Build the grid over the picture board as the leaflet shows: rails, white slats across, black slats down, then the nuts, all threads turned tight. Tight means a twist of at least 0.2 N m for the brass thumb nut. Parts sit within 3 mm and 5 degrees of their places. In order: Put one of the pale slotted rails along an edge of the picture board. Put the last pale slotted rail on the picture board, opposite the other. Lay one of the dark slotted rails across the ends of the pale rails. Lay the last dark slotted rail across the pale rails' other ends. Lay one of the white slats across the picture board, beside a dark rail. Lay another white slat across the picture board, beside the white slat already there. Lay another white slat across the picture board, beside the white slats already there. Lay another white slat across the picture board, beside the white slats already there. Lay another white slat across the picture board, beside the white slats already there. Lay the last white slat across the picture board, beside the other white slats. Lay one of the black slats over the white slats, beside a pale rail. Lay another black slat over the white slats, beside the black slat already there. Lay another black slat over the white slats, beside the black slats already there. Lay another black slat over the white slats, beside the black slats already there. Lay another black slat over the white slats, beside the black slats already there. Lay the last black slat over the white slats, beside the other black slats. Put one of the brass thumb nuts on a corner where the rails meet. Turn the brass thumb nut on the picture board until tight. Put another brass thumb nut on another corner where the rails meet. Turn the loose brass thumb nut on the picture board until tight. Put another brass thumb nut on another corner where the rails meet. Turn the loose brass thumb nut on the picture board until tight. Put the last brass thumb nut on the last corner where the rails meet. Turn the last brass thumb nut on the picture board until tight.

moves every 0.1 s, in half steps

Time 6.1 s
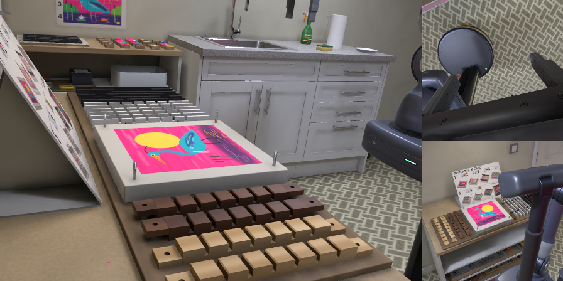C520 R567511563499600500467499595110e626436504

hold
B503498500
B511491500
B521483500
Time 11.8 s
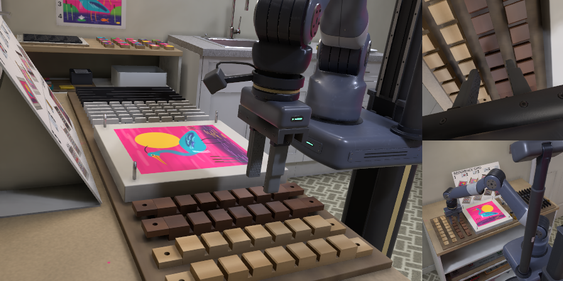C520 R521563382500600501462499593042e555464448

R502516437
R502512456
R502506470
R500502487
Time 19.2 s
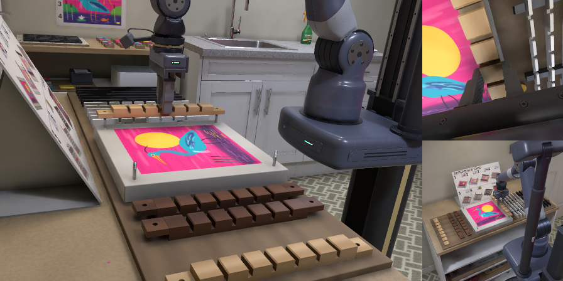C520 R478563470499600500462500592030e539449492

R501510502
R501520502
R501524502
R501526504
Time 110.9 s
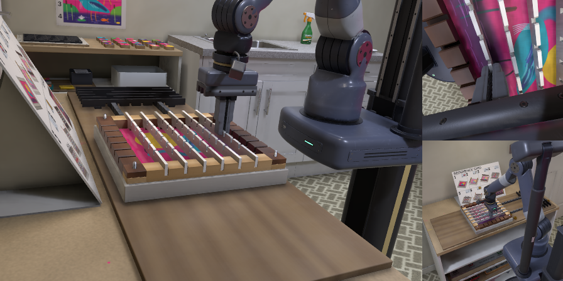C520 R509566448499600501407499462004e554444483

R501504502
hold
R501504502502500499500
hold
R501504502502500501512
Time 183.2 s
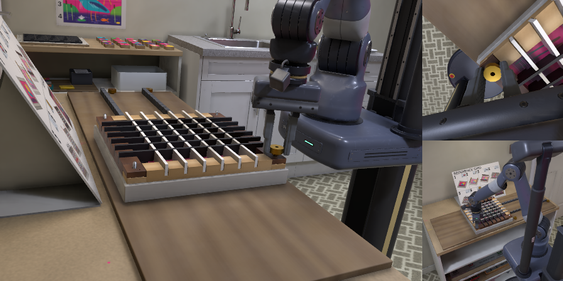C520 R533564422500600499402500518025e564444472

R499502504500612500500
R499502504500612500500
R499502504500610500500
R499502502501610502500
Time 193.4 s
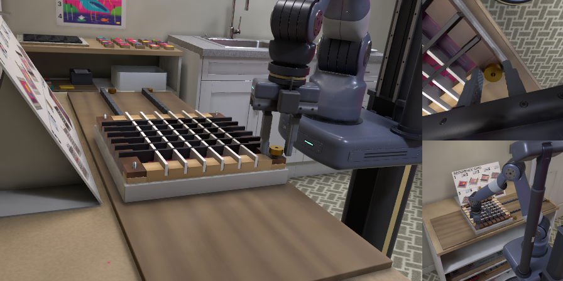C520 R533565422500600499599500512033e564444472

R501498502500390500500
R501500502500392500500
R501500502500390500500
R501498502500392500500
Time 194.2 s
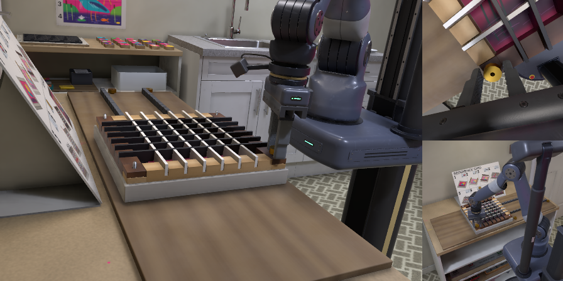C520 R533565422500600499479501598033e564444472

R501498502500390500500
R501498502500390500500
R501498502500390500500
R499500502500392500500
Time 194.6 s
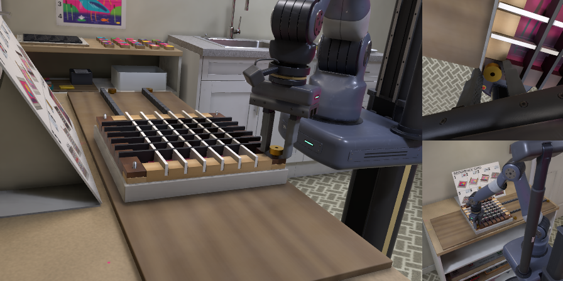C520 R533565422500600499413500550033e564444472

R501500502500392500500
R501498502500392500500
R501498502500392500500
R499498502500390500500
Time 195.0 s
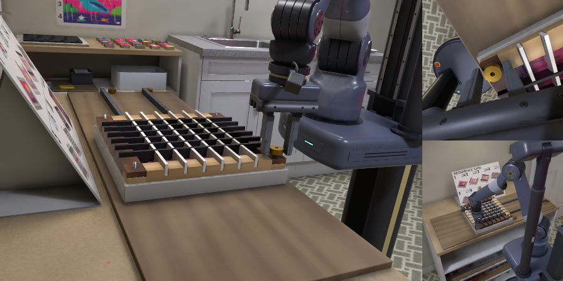C520 R533565422500600499405500469033e564444472

R499500502500390500500
R501500502500390500500
R501498504500390500500
R501498504500390500500
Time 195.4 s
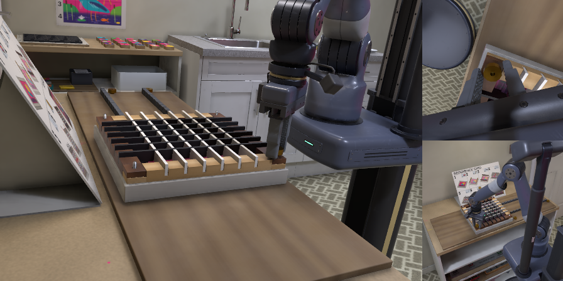C520 R533565422500600499459499409033e564444472

R501498502500392500500
R501500502500392500500
R501500502500392500500
R501498502500390500500
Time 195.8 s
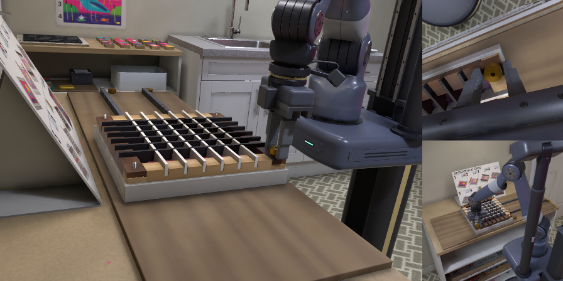C520 R533565422500600500540500408033e564444472

R499498502500400500500
R499498502500436500500
hold
hold
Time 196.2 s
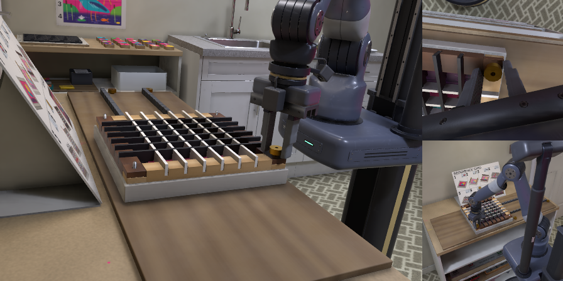C520 R533565422499600500571500430033e564444472

hold
R501500502500500500467
hold
hold
hold
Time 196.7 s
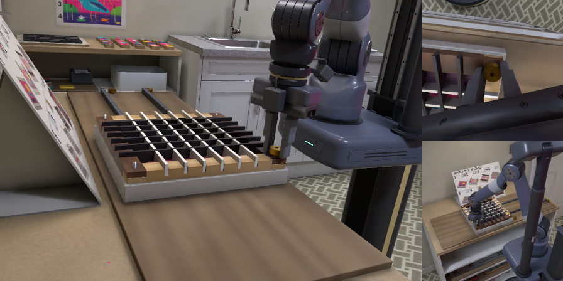C520 R533565422499600500572500430025e564445472

R499498502500526500500
R499498502500570500500
R499498502498598501500
R499498502498608501500
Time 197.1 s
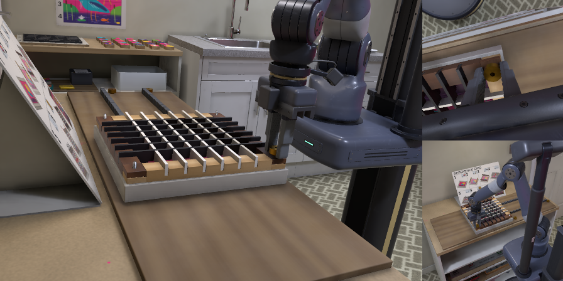C520 R533565422500600500534500406025e564445472

R499498502500608500500
R499498502500610500500
R499498502500608500500
R499498502500608500500
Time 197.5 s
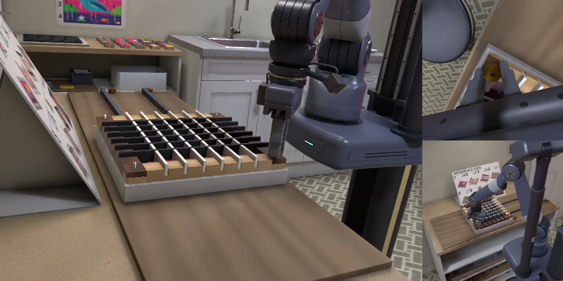C520 R533565422500600500454500411025e564445472

R499498502501610502500
R499498502501610502500
R499498502500608500500
R499498502498608501500
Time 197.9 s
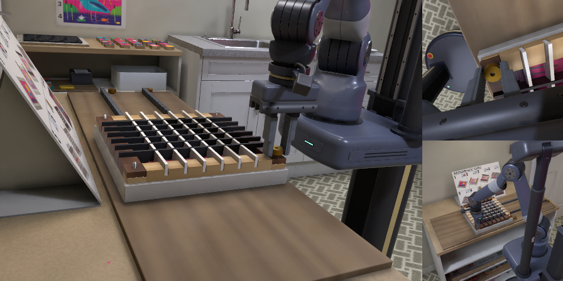C520 R533565422500600500403500475025e564445472

R499498502499608502500
R499498502501610502500
R499498502500608500500
R499498502500610500500
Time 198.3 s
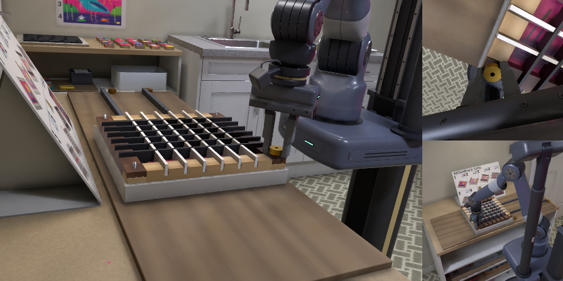C520 R533565422500600499416500554025e564445472

R499498502500610500500
R499498502501610502500
R499498502501610502500
R499498502500610500500
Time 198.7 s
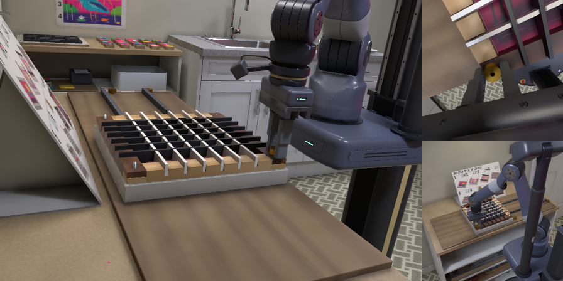C520 R533565422500600499474501596025e564445472

R499498502500608500500
R499498502501606502500
R499498502501610502500
R499498502501610502500
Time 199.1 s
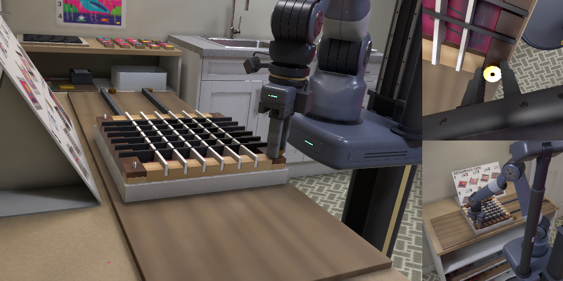C520 R533565422500600499562500578025e564445472

R499498502500608500500
R499498502500608500500
R499498502501610502500
R499498502501608502500
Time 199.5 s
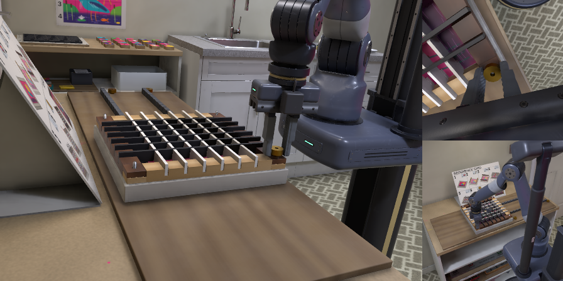C520 R533565422500600499600500507025e563445472

R499498502500584500500
R499498502500542500500
hold
hold
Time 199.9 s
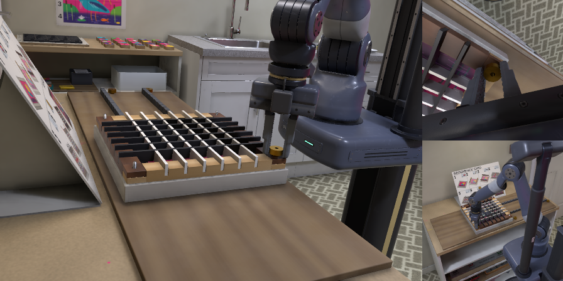C520 R533565422500600499595500468025e563445472

R499498502500500500510
R499498502501500502508
hold
R502498501500498500500
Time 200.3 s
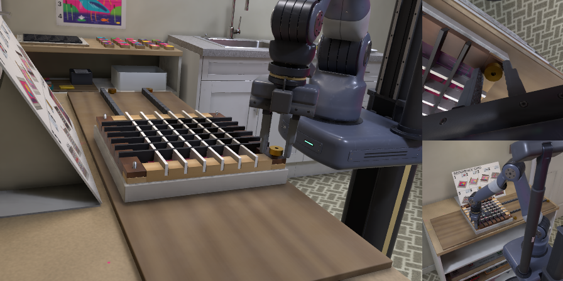C520 R533565422499600500595501468033e564445472

R501498502500490500500
R501498502500454500500
R501500502499412498500
R501500502499394498500
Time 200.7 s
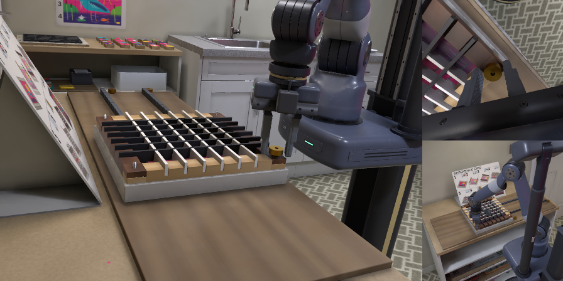C520 R533565422500600500600500502033e564445472

R501500502500390500500
R501498502500390500500
R501498504500392500500
R499498504500392500500
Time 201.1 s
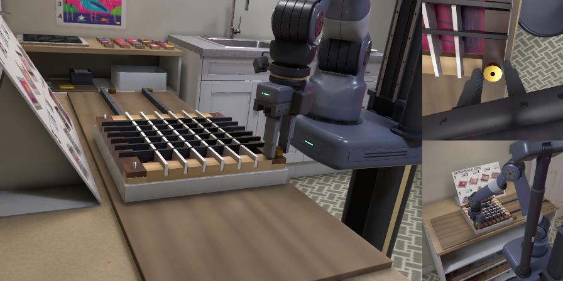C520 R533565422499600500565501576033e564444472

R499498502499392498500
R501500502499390498500
R501500502500392500500
R501498502500390500500
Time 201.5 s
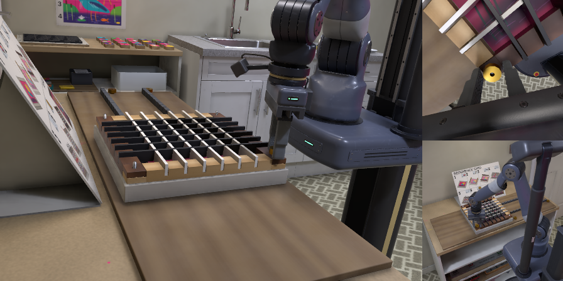C520 R533565422500600499487501599033e564444472

R501498502500392500500
R501498502500392500500
R501500502500392500500
R501500502500392500500
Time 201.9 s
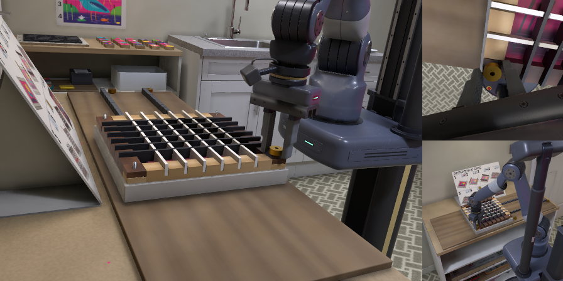C520 R533565422500600499418500558033e564444472

R499498502500392500500
R499498502500390500500
R501498502500390500500
R501500502500390500500
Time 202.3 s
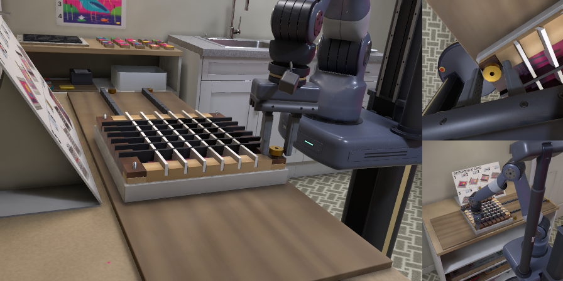C520 R533565422500600499402499479033e564444472

R501500502500390500500
R501498502500392500500
R501498502500390500500
R501498502500390500500
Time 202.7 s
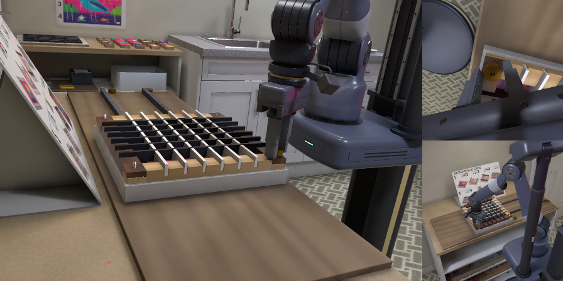C520 R533565422500600499450499413033e564444472

R501500502500392500500
R501500502500390500500
R499498502500390500500
R499498502500390500500
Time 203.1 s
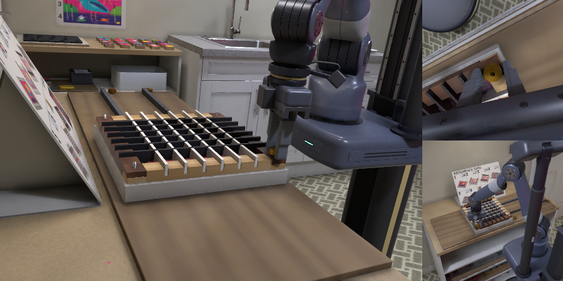C520 R533565422500600499531500405033e564445472

R501498502500400500500
R501500502500440500500
R501500502500480500500
hold
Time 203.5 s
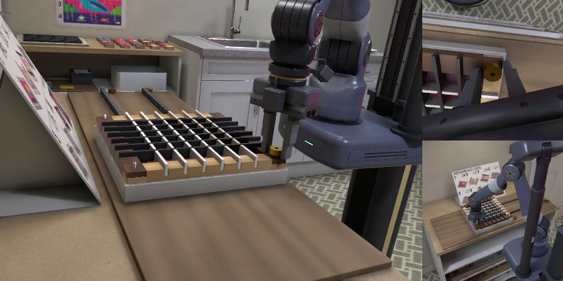C520 R533565422500600500571500430033e564445472

R501498502500500500500
R499498502500500500467
hold
hold
